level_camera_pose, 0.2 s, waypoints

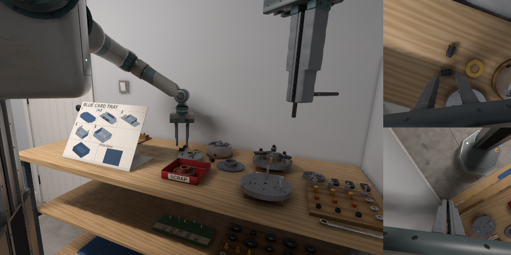R 155 19 318, 0 100 0, -42 0 91, 4. L -48 343 1153, 0 100 0, 100 0 4, 42. Base. Camera 390, 0 21 98, 100 -1 0
R539505330500600500458500591004 L488586538500600500600500504042 B500500500

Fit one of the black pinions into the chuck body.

R539505330500600500458500591000 L488589539500600500600500500042
